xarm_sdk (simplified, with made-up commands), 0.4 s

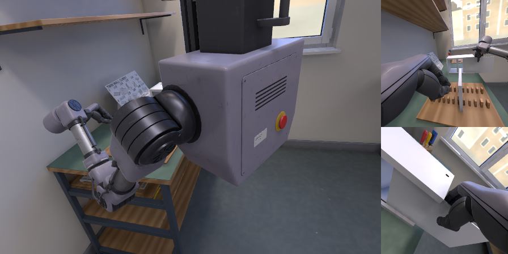R 667 -502 958, 6 -13 -99, 52 -84 14, 24, tips 15 27 124, 22 67 125, 5 67 125, -11 41 63, -27 38 58. L 584 98 1057, -2 -66 -75, -76 50 -42, 0, tips 14 -39 123, 20 -48 125, 5 -50 124, -11 -51 122, -37 -88 109. Base. Camera -274 383 1417, 67 -57 -47, -69 -72 -11
right.set_servo_cartesian([667.5, -501.6, 958.4, 171.8, 1.1, 31.5])
right.set_gripper_position(216)
right.move_thumb(15.1, 27.4, 124.1)
right.move_index(22.2, 66.7, 125.4)
right.move_middle(5.0, 66.9, 125.2)
right.move_ring(-11.4, 40.9, 63.3)
right.move_little(-27.1, 37.7, 58.0)
left.set_servo_cartesian([583.5, 98.1, 1057.3, -151.0, -30.9, -139.3])
left.set_gripper_position(0)
left.move_thumb(13.7, -38.5, 123.3)
left.move_index(20.5, -48.3, 124.9)
left.move_middle(5.0, -49.8, 124.5)
left.move_ring(-11.1, -50.6, 121.6)
left.move_little(-36.7, -88.0, 109.4)
base.move(0.0, 0.0, 0.0)

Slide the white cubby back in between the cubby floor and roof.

right.set_servo_cartesian([666.2, -502.2, 960.2, 171.8, 1.1, 31.5])
right.set_gripper_position(222)
right.move_thumb(15.1, 27.5, 124.0)
right.move_index(22.2, 67.0, 124.6)
right.move_middle(5.0, 67.3, 125.2)
right.move_ring(-11.3, 39.9, 66.8)
right.move_little(-27.3, 37.6, 59.4)
left.set_servo_cartesian([583.2, 98.4, 1057.2, -151.0, -30.9, -139.3])
left.move_thumb(14.6, -42.1, 122.4)
left.move_index(20.5, -50.9, 124.8)
left.move_middle(5.0, -48.7, 124.6)
left.move_ring(-11.5, -50.5, 121.6)
left.move_little(-37.0, -88.3, 109.3)
base.move(-0.1, 0.1, 0.0)
